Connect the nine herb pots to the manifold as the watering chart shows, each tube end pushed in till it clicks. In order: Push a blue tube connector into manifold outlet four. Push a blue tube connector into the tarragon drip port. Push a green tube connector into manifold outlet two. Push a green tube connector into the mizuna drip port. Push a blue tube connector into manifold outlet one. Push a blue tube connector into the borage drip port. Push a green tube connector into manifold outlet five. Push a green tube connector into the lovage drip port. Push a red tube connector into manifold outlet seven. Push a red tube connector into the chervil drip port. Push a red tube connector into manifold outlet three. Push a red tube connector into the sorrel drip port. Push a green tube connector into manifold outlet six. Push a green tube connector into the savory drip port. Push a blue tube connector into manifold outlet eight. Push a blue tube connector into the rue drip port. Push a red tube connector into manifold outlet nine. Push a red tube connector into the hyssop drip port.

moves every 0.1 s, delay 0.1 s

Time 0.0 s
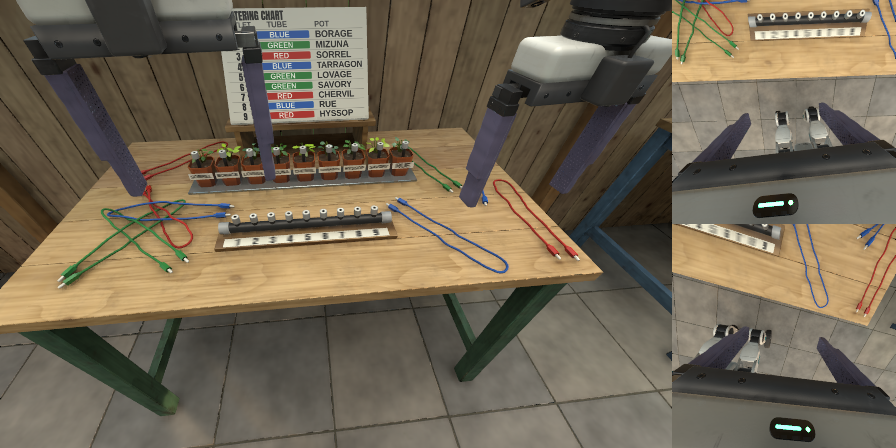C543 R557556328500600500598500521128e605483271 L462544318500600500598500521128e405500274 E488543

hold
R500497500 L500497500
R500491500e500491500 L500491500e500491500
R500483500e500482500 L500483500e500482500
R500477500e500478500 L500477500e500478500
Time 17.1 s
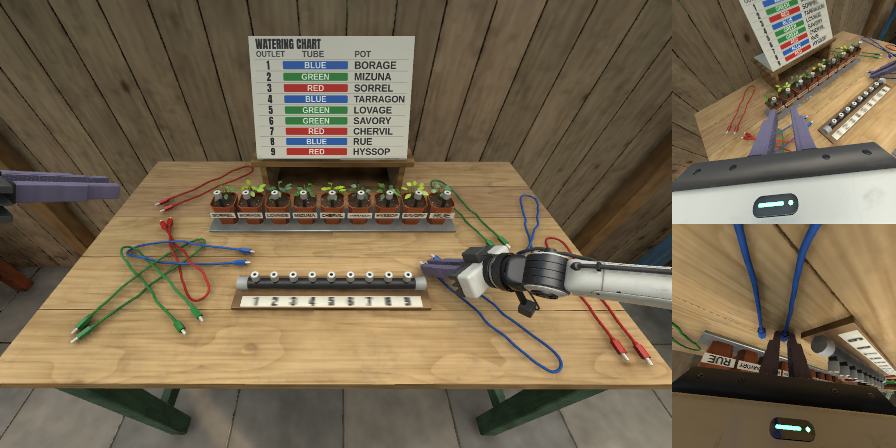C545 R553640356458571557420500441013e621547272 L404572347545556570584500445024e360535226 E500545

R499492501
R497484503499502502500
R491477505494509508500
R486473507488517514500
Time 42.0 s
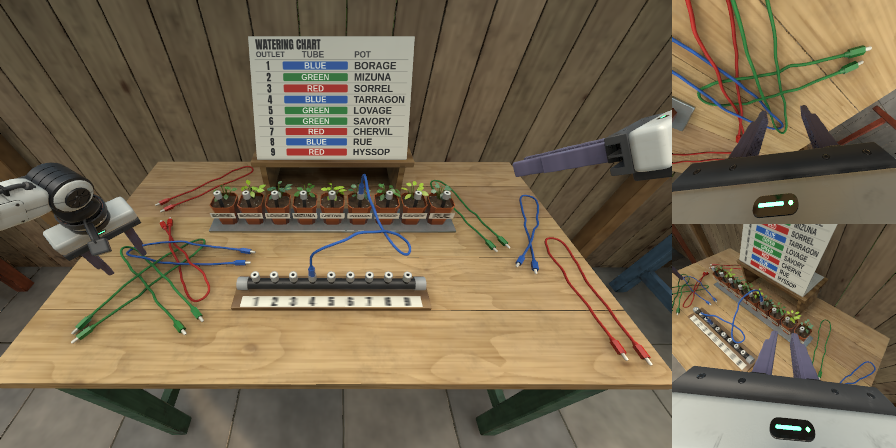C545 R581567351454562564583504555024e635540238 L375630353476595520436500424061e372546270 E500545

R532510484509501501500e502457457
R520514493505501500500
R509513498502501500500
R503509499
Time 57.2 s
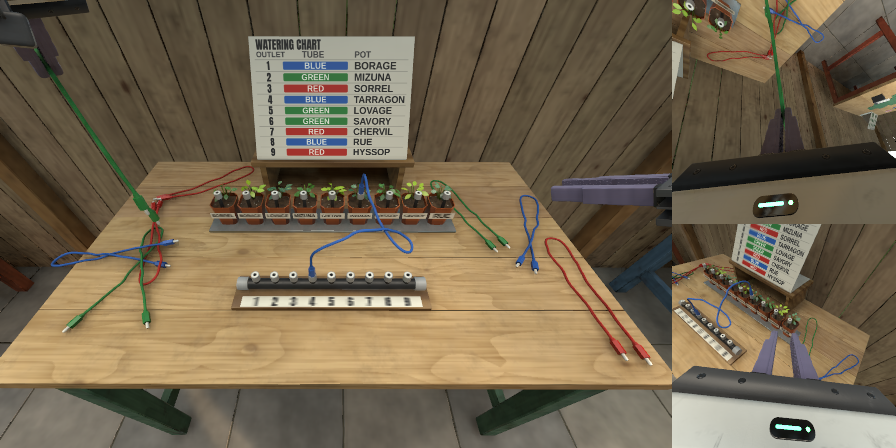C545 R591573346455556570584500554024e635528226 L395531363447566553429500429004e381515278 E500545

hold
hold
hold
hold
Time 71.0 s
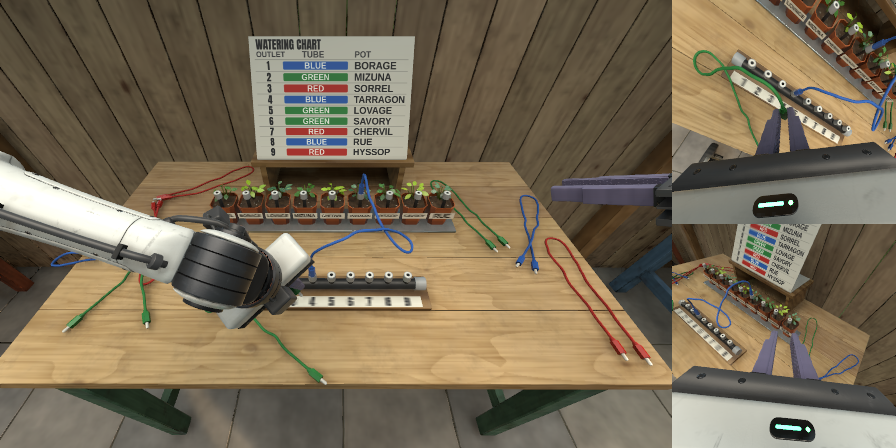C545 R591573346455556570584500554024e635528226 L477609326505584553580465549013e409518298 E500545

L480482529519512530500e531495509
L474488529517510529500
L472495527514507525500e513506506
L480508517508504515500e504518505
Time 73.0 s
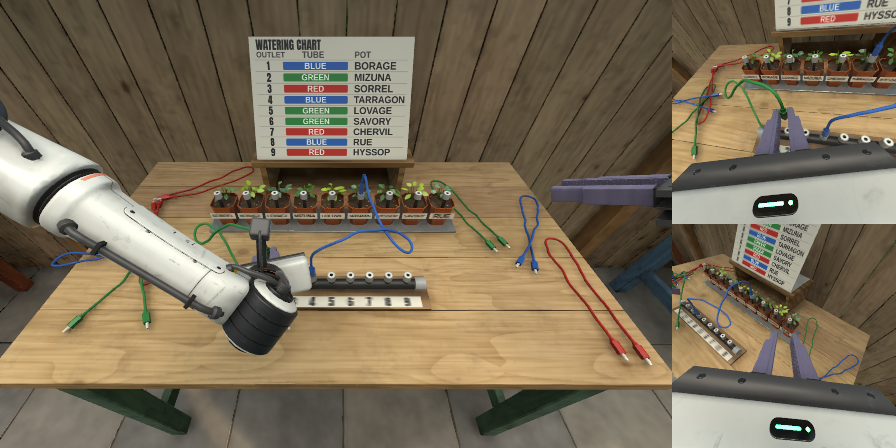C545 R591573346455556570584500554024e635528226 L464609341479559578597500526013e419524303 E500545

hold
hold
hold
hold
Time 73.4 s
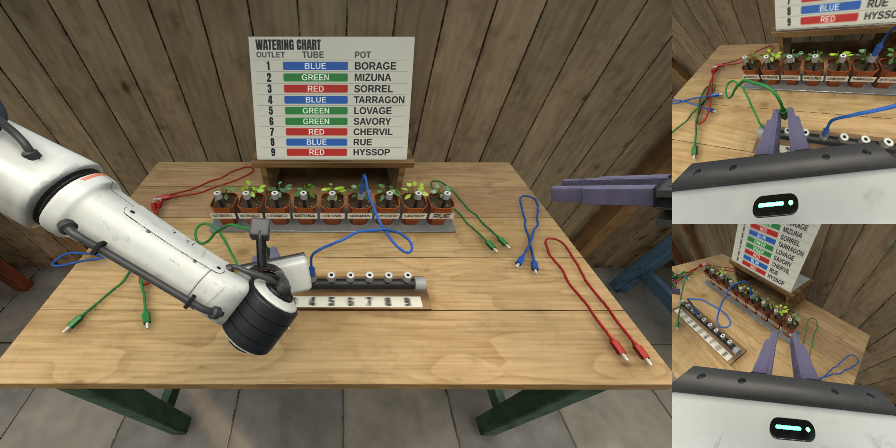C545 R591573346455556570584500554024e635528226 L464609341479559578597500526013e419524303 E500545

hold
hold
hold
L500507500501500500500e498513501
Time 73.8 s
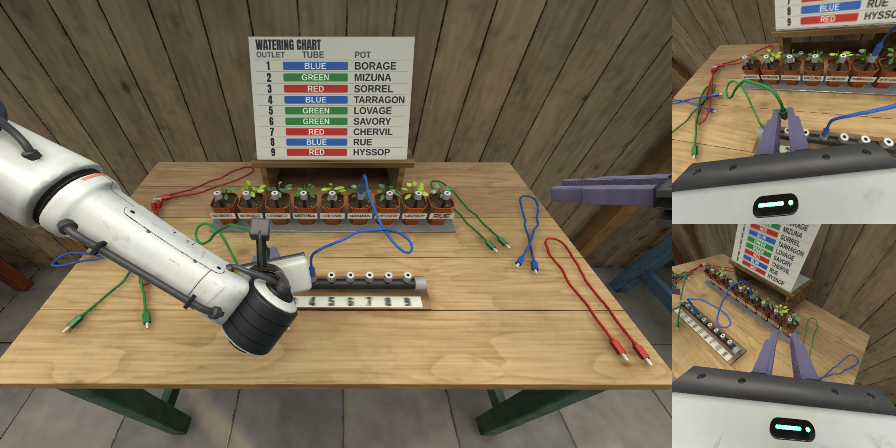C545 R591573346455556570584500554024e635528226 L464609341479559578597500526013e419524303 E500545

L500515500e496523502
L500519500501500501500e499525502
L500520500e499524501
Re500501500 L500518500e497522500
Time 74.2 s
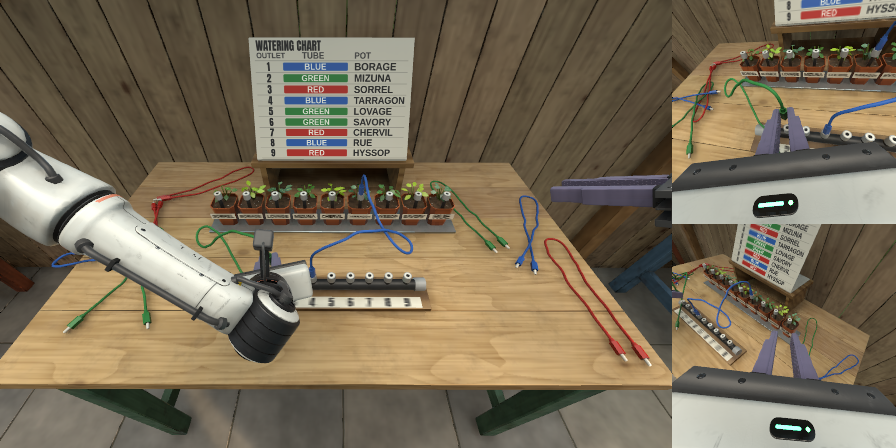C545 R591573346455556570584500554024e635528226 L464616341479558579597501526013e419534304 E500545

L500513500e496517499
L500511500e498512499
L500510500e501508500
L500510500e500507500
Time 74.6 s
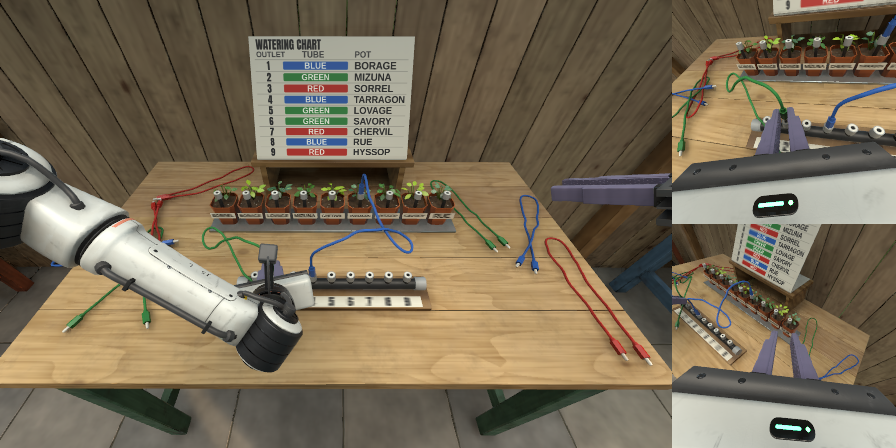C545 R591573346455556570584500554024e635528226 L463622341479558579597500526013e418541303 E500545

L500510500e499511499
R500499500 L500510500e496513498
L500511501e495515497
L500513501e497511498
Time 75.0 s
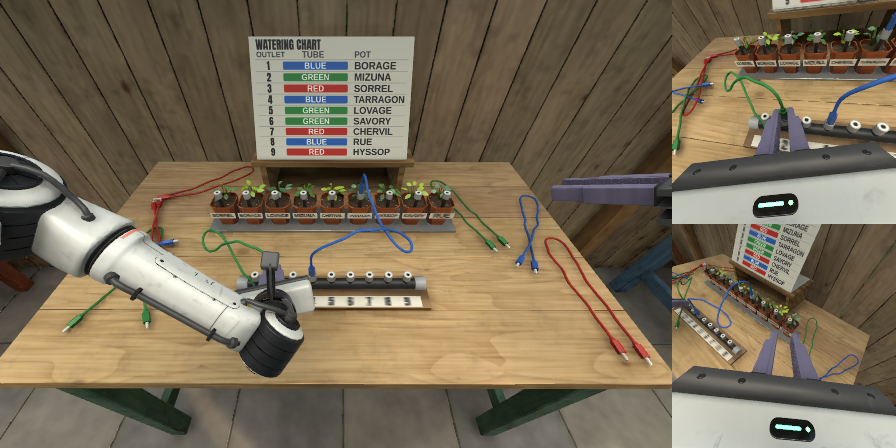C545 R591572346455556570584500554024e635528226 L464624342478557579597500526013e417546303 E500545

L499511500e500506499
L499511500
hold
L499507500497501499500
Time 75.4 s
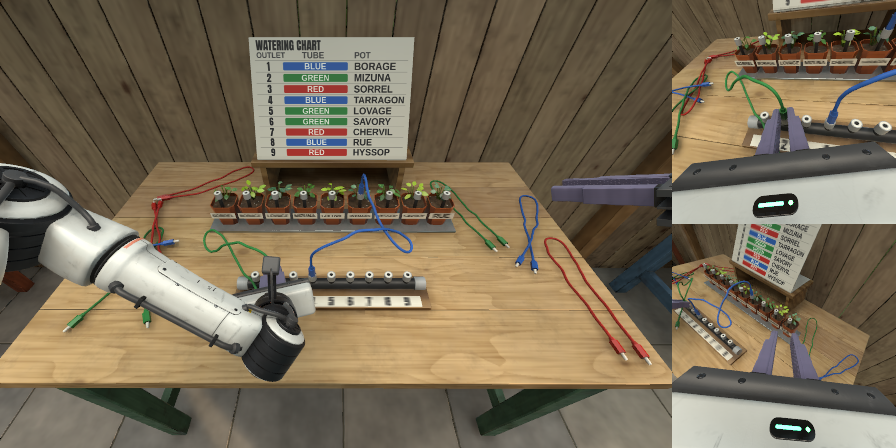C545 R591573346455556570584500554024e635528226 L464625342478555580597500526013e417547303 E500545

L499503500
L500502500
hold
hold
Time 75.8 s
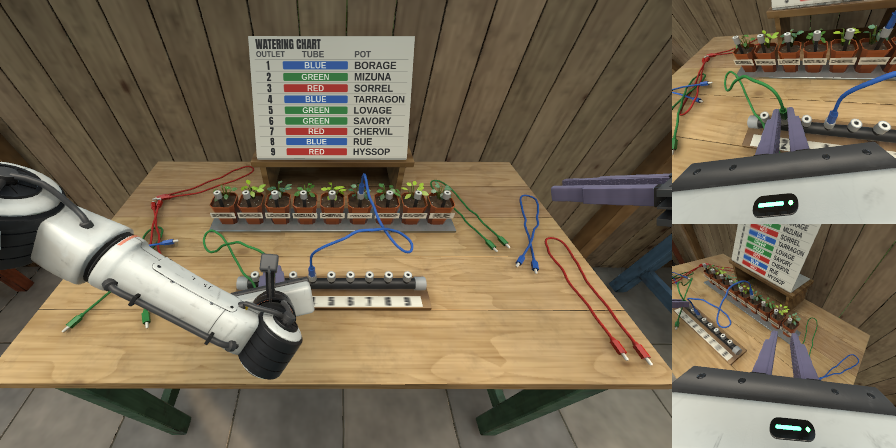C545 R591573346455556570584500554024e635528226 L464625341479557579597500525013e416546302 E500545

hold
L500500500500500500500
hold
hold
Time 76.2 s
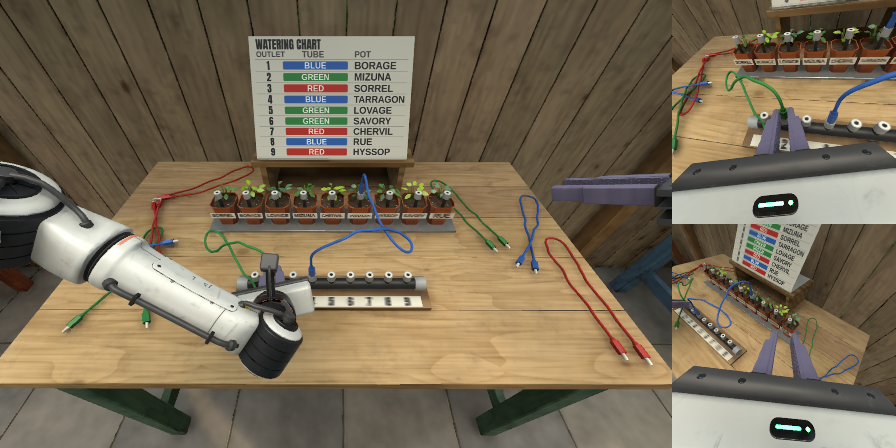C545 R591573346455556570584500554024e635528226 L464625341479557579597500525013e416546302 E500545

hold
L500500500500500500515
L500500500500500500511
hold
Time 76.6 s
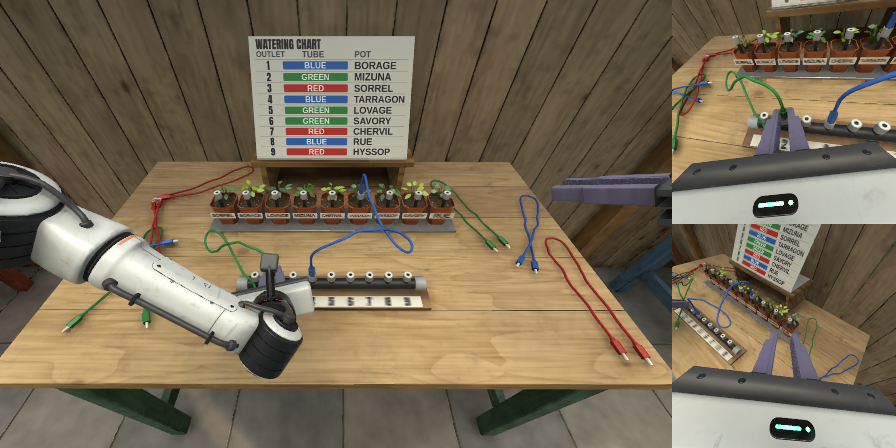C545 R591573346455556570584500554024e635528226 L464625341479557579597500525024e416546302 E500545

hold
hold
hold
hold
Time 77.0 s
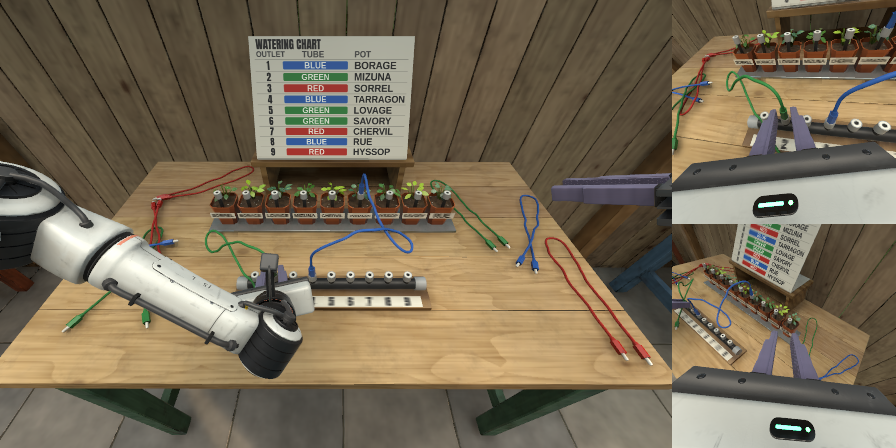C545 R591573346455556570584500554024e635528226 L464625341479557579597500525024e416546302 E500545

L501498496
L502495491
L504490486
L505485482
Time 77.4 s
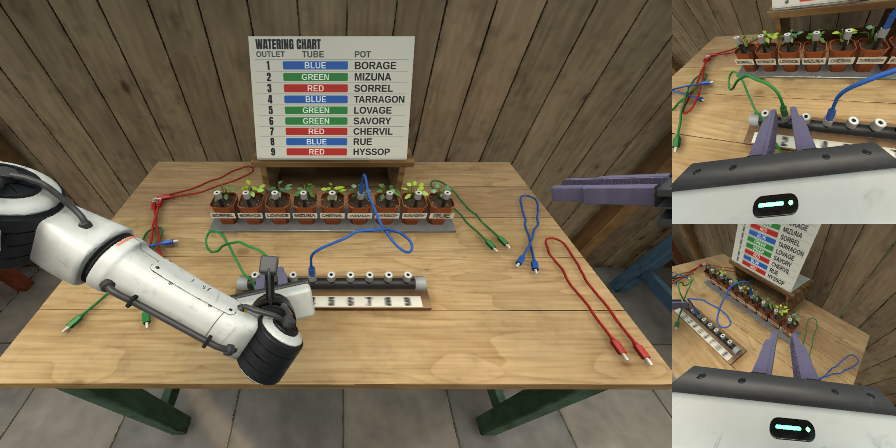C545 R591573346455556570584500554024e635528226 L465622338479557579597500525024e416546302 E500545

L505478481e504493502
L505472482e504486503
L504464487497499499500e495479501
Re500501500 L501458492494498497500e485473497
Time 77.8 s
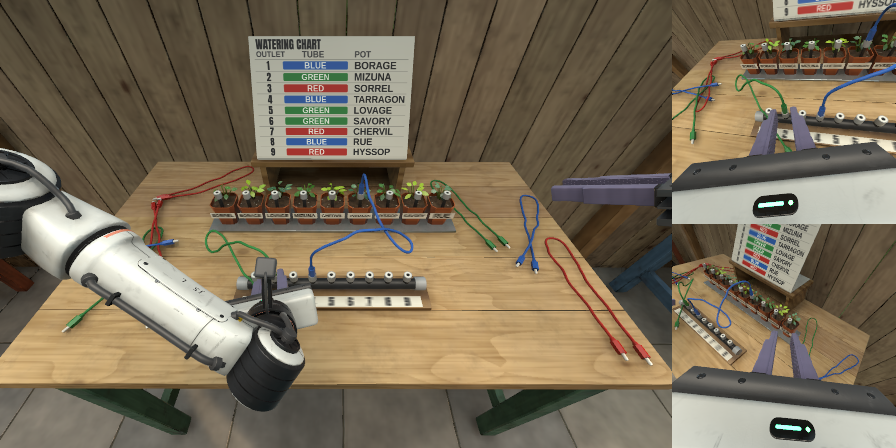C545 R591573346455556570584500554024e635528226 L467607330480560577597499526024e417540303 E500545

L498458496487497492500e468468489
L497461498479496486500e452468479
L496473499474494483500e451478475
L495486500471493482500
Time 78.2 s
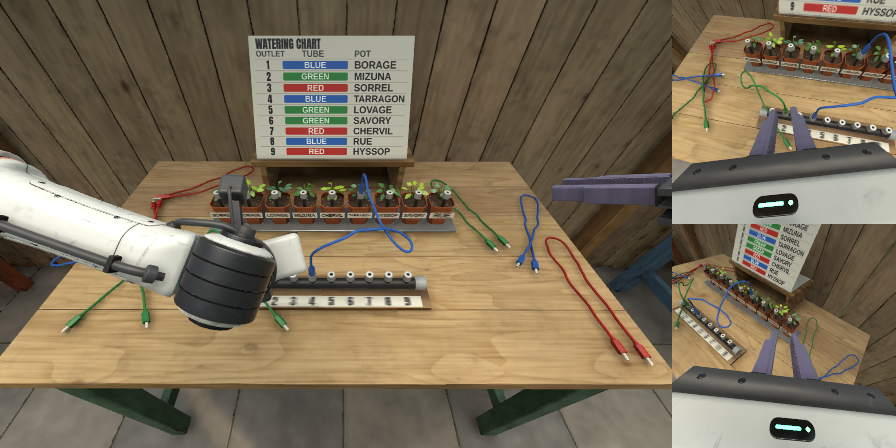C545 R591572346455556570584500554024e635528226 L465594329488581557594490533024e399527295 E500545

L495499502469493482500
L495509503469493482500
L495519502469492483500
L495528502469492485538
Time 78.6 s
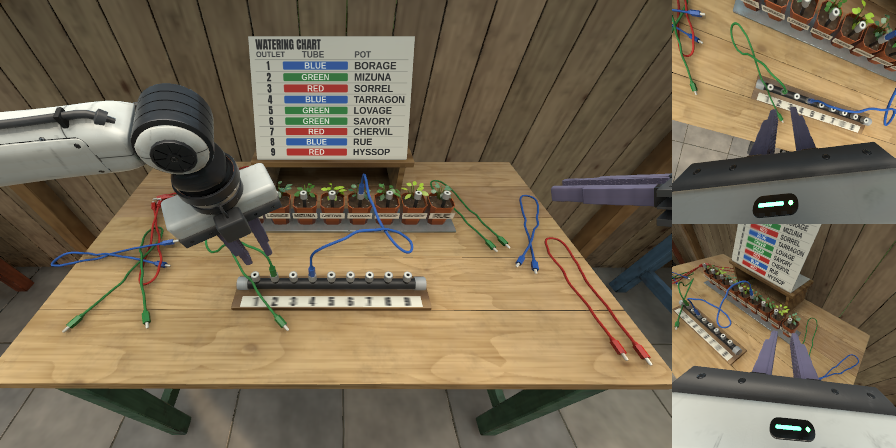C545 R591573346455556570584500554024e635528226 L463597330509599513586486549024e389532289 E500545

L496537501470492488500
L497543500472493490500
L499547499477494492500
L500548498483495494500e517526508
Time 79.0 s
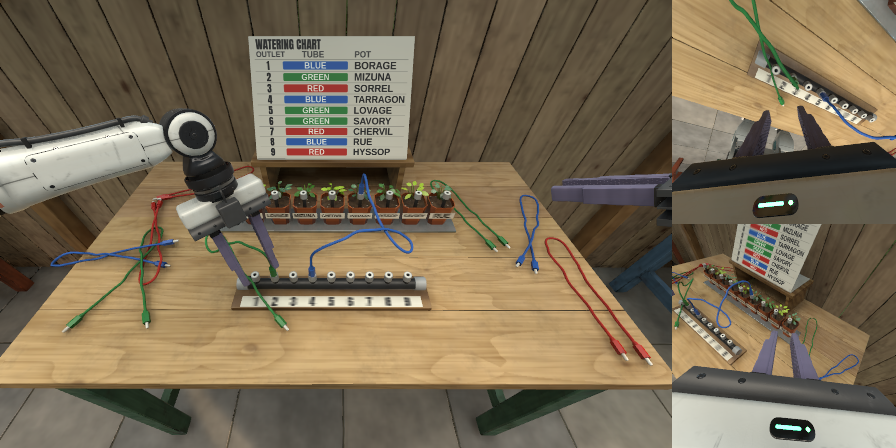C545 R591573346455556570584500554024e635528225 L462615330526593473578496562062e395545292 E500545

L501541497490497497500
L501530498
L501518499500500500500
L499510500
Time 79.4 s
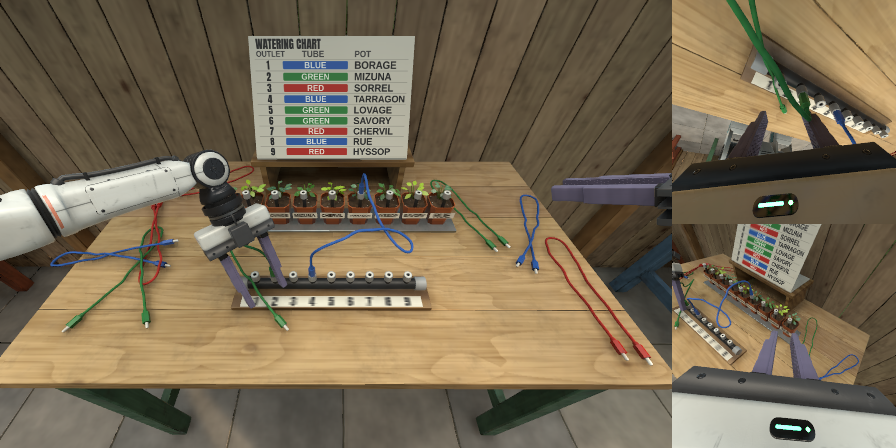C545 R591573346455556570584500554024e635528226 L463628329529589465577500564062e399552294 E500545

L499506500
hold
hold
hold
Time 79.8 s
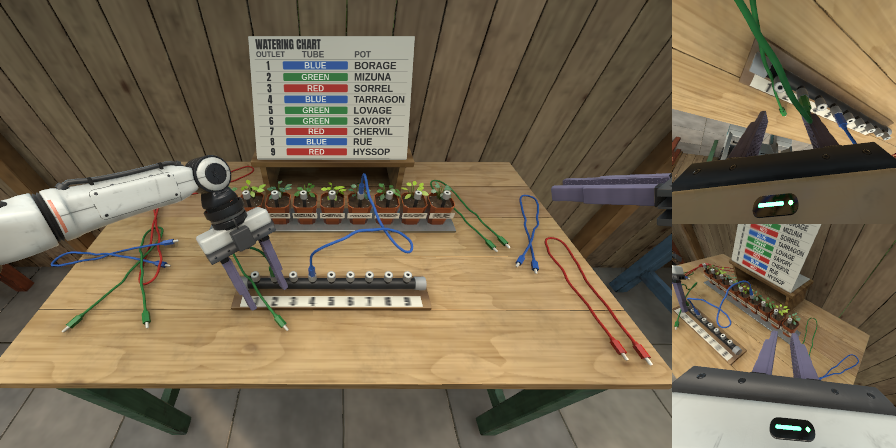C545 R591573346455556570584500554024e635528226 L463629329529589466577499564062e399552294 E500545

hold
hold
L499502500499500501465
hold
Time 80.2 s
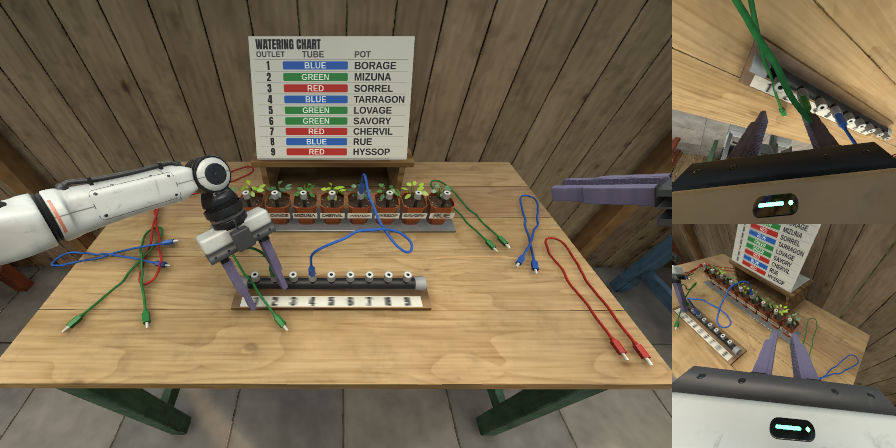C545 R591573346455556570584500554024e635528226 L463629329529589466577499564062e399552294 E500545

hold
hold
hold
hold
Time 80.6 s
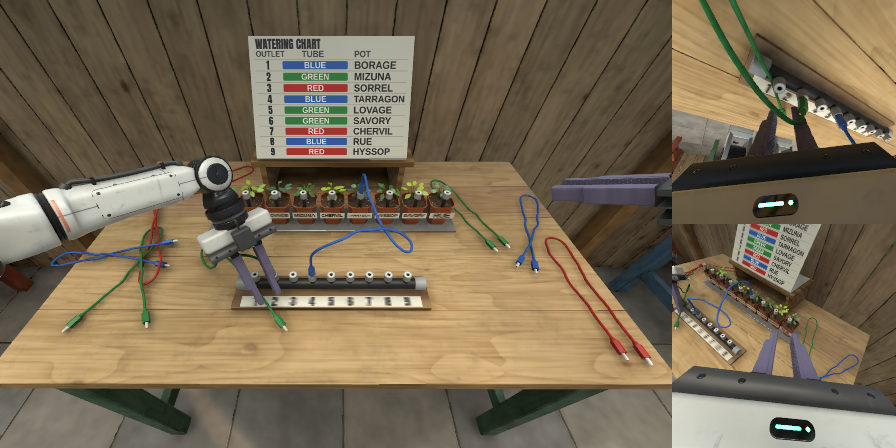C545 R591573346455556570584500554024e635528226 L463630329529589465577500564028e399552294 E500545

L499501499500499500500
L502504494505497504500
L507508488510494510500
L510510485513493512500
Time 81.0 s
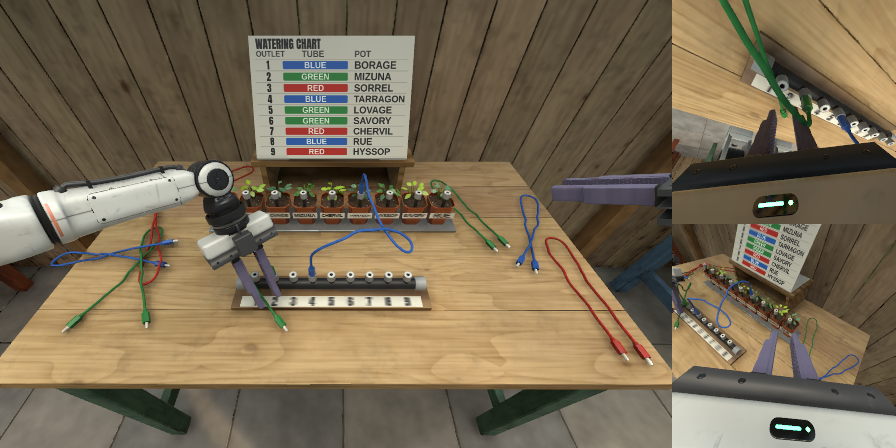C545 R591573346455556570584500554024e635528226 L464632326523594473574501567027e397551293 E500545

L510513486512494511500
L508514489508496507500
L506514493
L503512496501499500500
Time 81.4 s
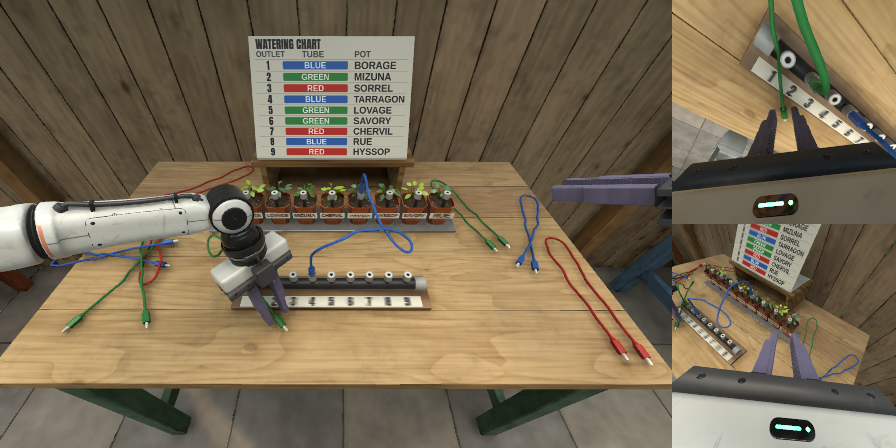C545 R591573346455556570584500554024e635528226 L467638321514598487570500572027e397551293 E500545

L501510499
L500506500500500500500
L500502500500500500473
hold
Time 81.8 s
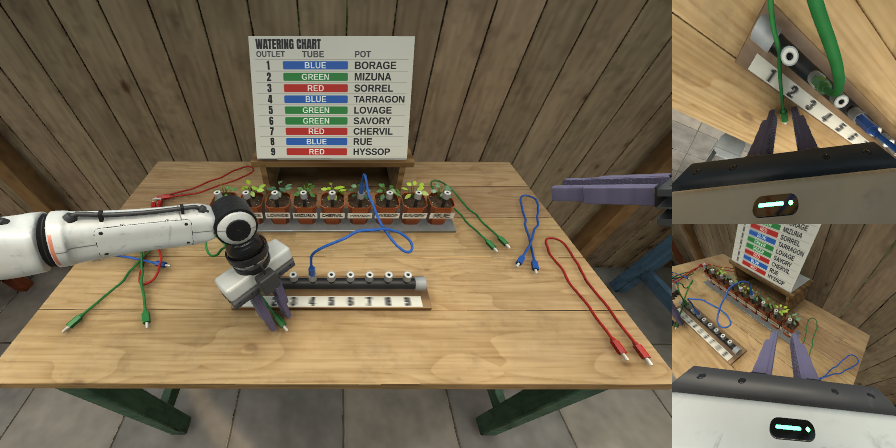C545 R591573346455556570584500554024e635528226 L468640321514598487569500572027e397553292 E500545

hold
hold
hold
hold
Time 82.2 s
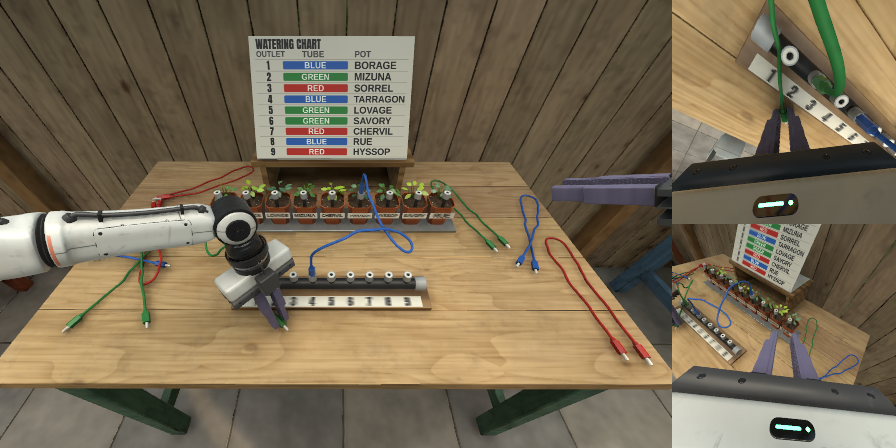C545 R591573346455556570584500554024e635528226 L468640321514598487569500572013e397553292 E500545

hold
hold
hold
L500492500
L500480500
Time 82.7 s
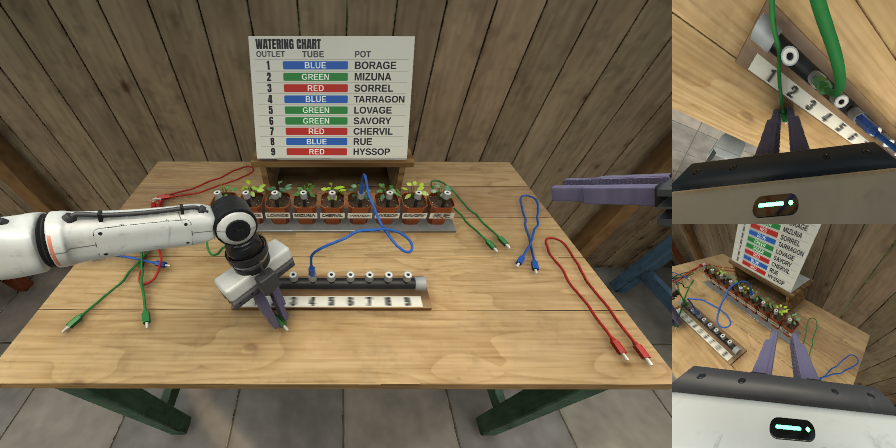C545 R591573346455556570584500554024e635528226 L468639321514598487569499572013e396552292 E500545

L500463500e495480501
L501449501500501500500e494472501
L501441505505504501500
L501439511511507501500
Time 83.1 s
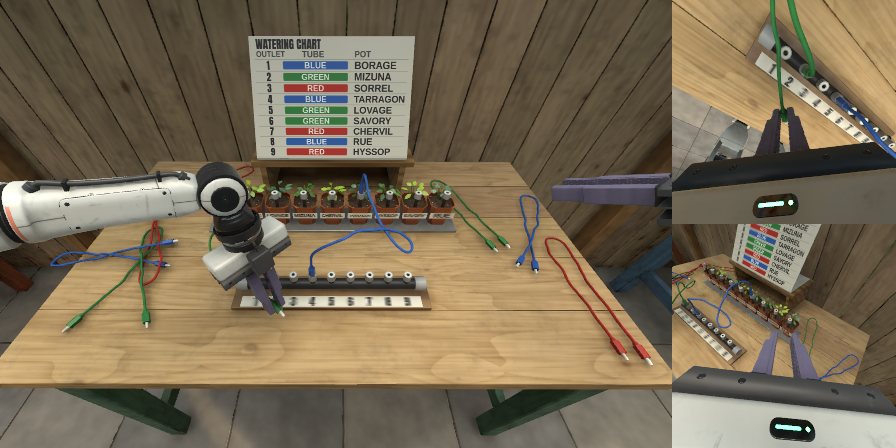C545 R591573346455556570584500554024e635528226 L468619322513599491571497570013e394541292 E500545

L502441519518510502500
L503445528522512503500
L505454538525514505500e504474501
L506463547528515507500e508477503
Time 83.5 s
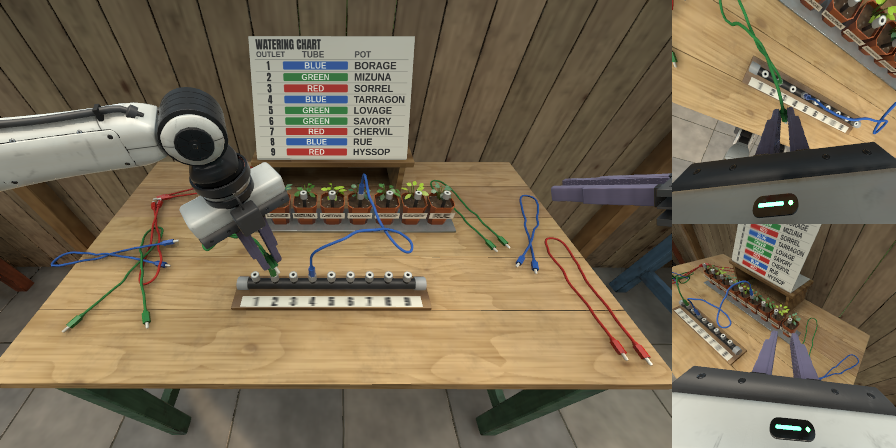C545 R591573346455556570584500554024e635528226 L469595334510597520583481553013e393529292 E500545

L507473553529515509500
L508481557530515510500
L507488560530514512500
L507492560529513513500e517503510
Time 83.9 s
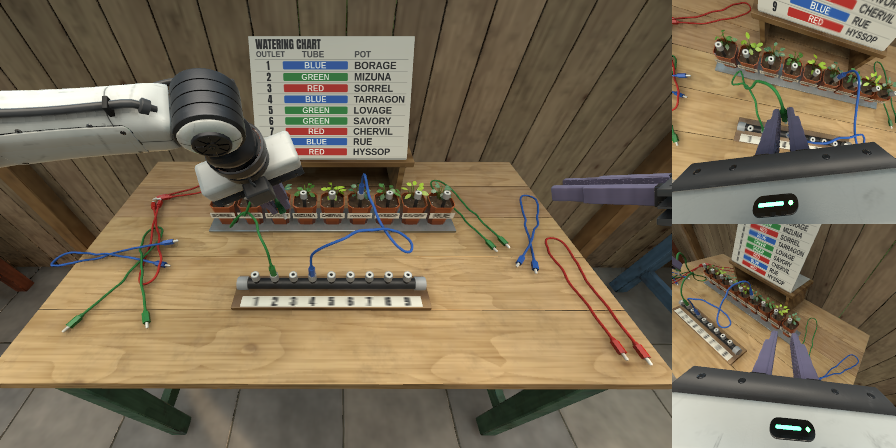C545 R591573346455556570584500554024e635528226 L473585362504578563596479520013e398526295 E500545

L508493562527511514500e519505511
L508494562526510514500e522509512
L507502559523508513500e523514512
L506511552518505510500e523519511
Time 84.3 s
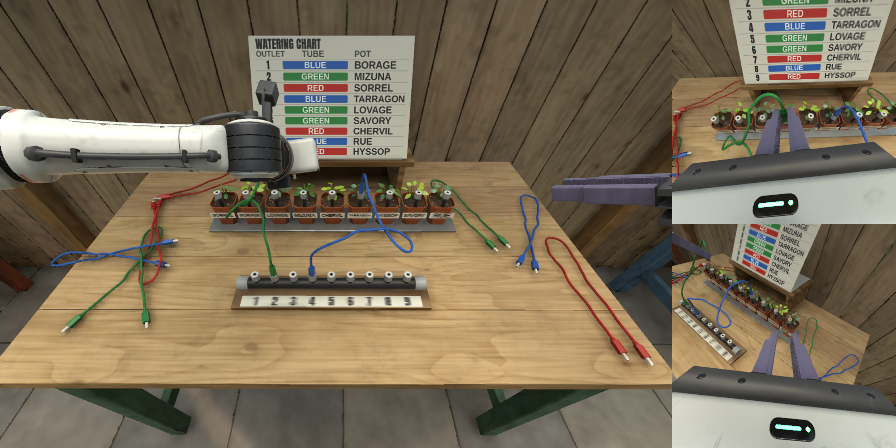C545 R591573346455556570584500554024e635528226 L475583385501554584600494503013e408529300 E500545

L504520533511503506500e518520508
L502524514505502503500
L500518503502501501500
L499510500
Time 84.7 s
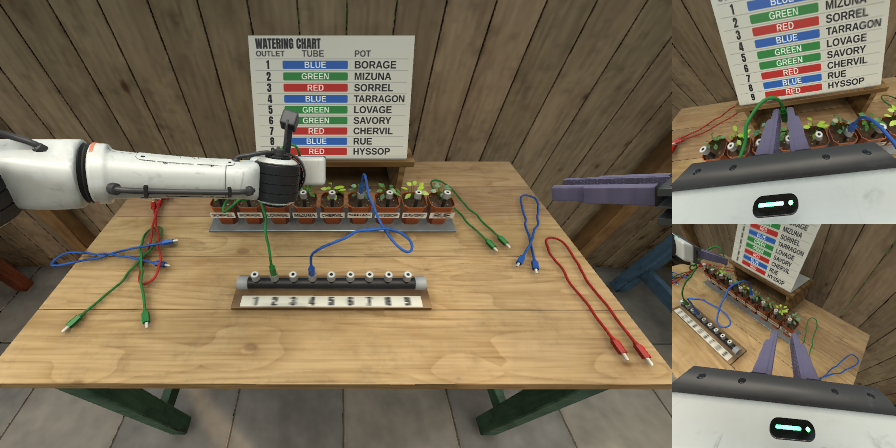C545 R591572346455556570584500554024e635528226 L477591394500545589600500500013e413536302 E500545

L499505500
hold
L500501500
hold
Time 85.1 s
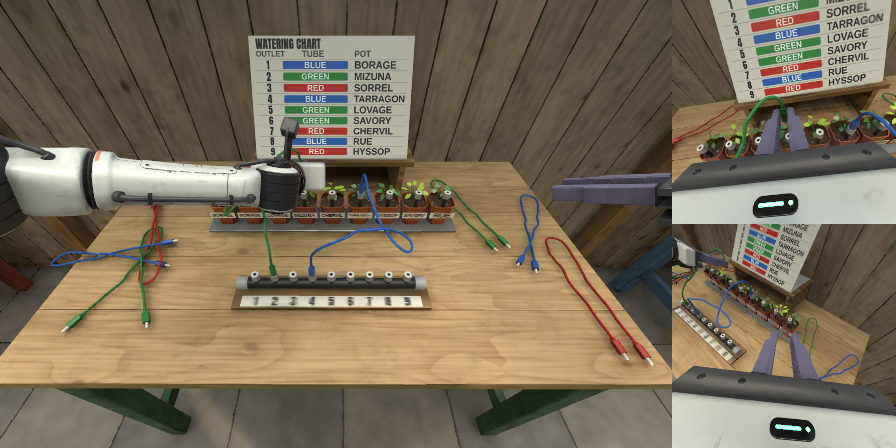C545 R591572346455556570584500554024e635528226 L477592394500545589600500500013e413537302 E500545

hold
hold
L500508500
L500515500
L500520500
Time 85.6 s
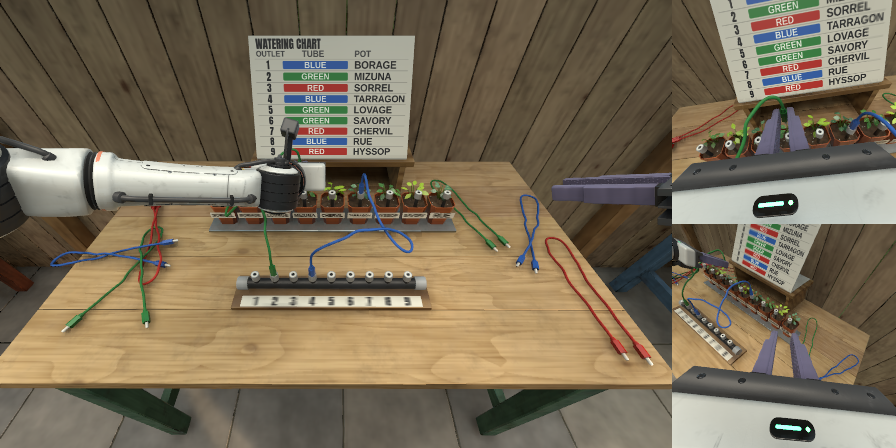C545 R591572346455556570584500554024e635528226 L477595394500545589600500500013e413539302 E500545

L500521500
L500518500e505508501
L500514500
L500510500
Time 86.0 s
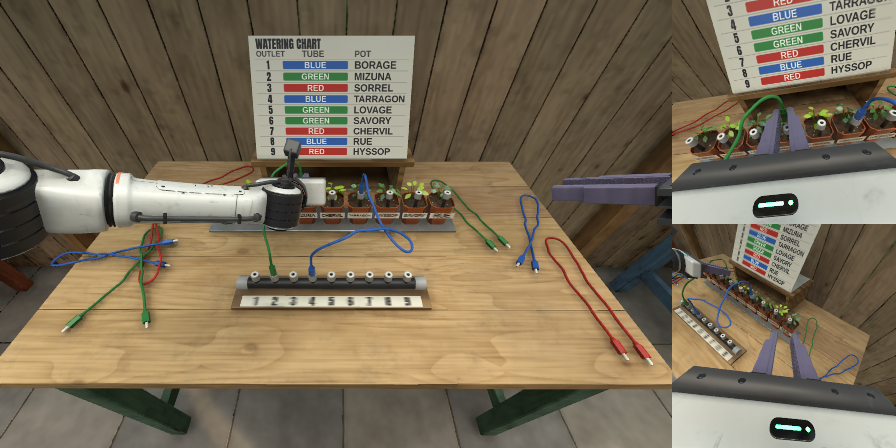C545 R591573346455556570584500554024e635528226 L477603394500545589600500500013e415544302 E500545

L499507500
L500504500
hold
hold
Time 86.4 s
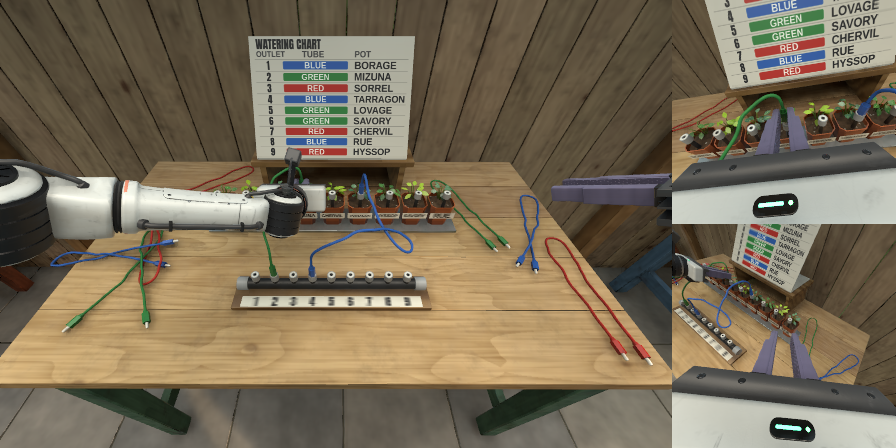C545 R591573346455556570584500554024e635528226 L476606394500545589600500500013e415545302 E500545

hold
L500500500
L500502500
L500504500
L500504500
L500504500
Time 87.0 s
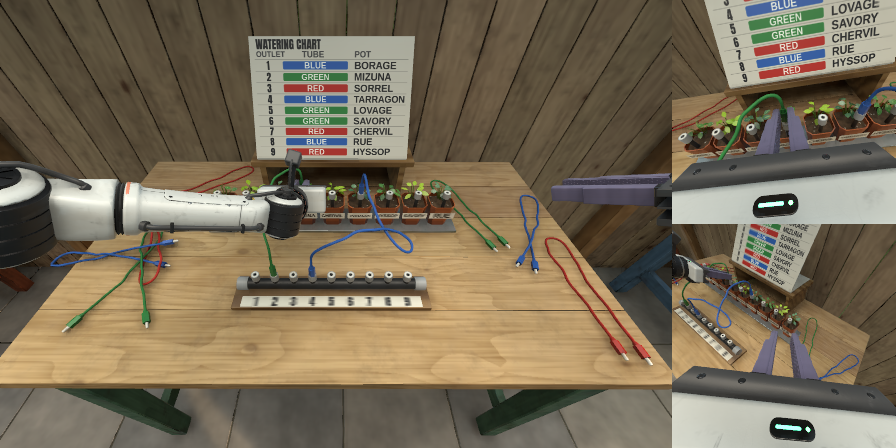C545 R591573346455556570584500554024e635528226 L477606394500545589600500500013e415546302 E500545

L500505500
hold
hold
L500503499
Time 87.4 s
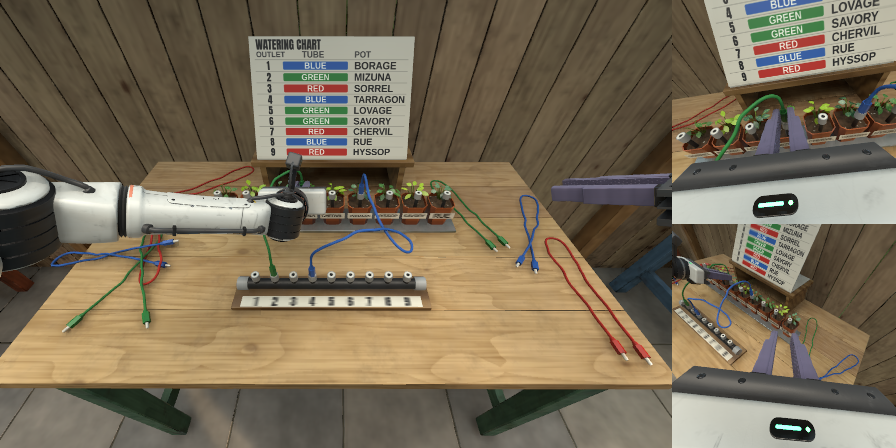C545 R591573346455556570584500554024e635528226 L477607394500545589600500500013e416546302 E500545

L500504499
hold
L500505500
hold
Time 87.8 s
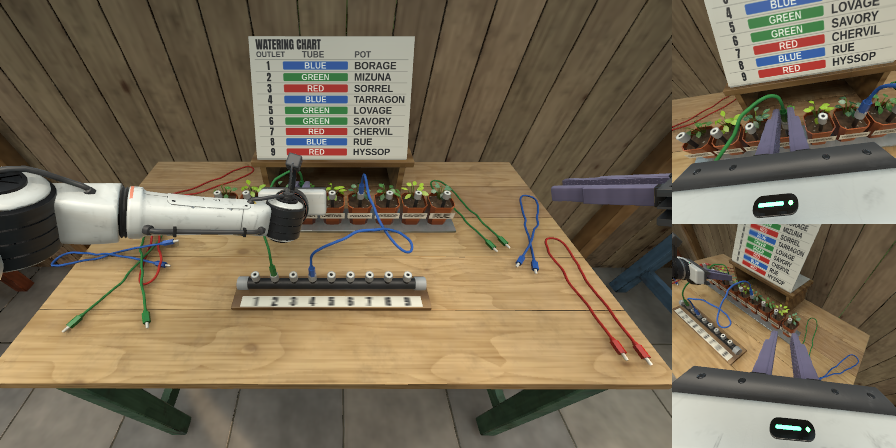C545 R591573346455556570584500554024e635528226 L477607394500544590600500500013e416547302 E500545

L500505499
hold
L500505500
L500506499
L500506498
hold
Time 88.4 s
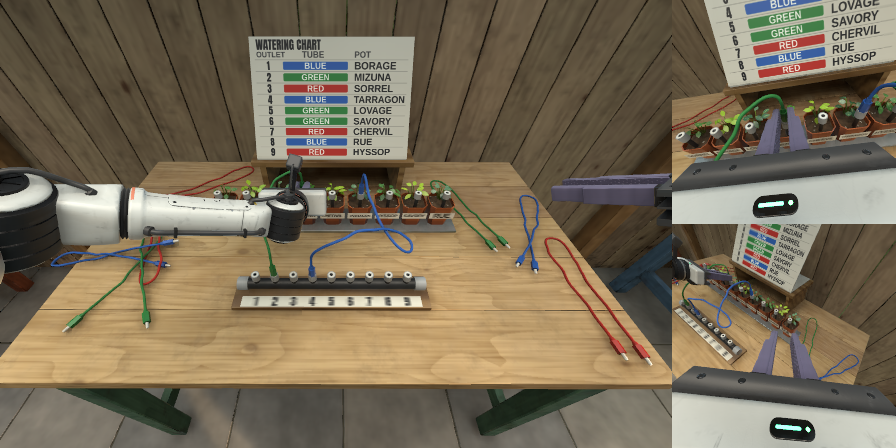C545 R591573346455556570584500554024e635528226 L477608394500544590600500500013e416547302 E500545

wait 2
L500506499
L500506499499500500500
L500507499500500500500
L500508499500500500500
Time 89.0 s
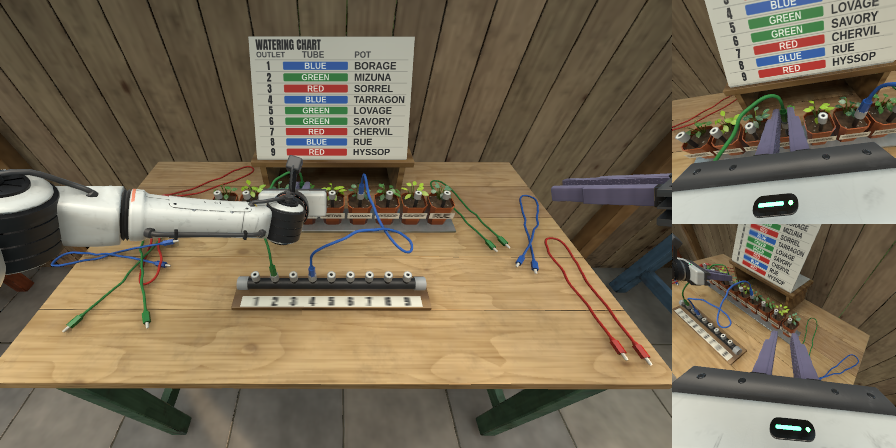C545 R591573346455556570584500554024e635528226 L477608394500543591600500500013e416548302 E500545

L499508500
L499509500499500500500
L499510500500500501500
L499511500500499501500
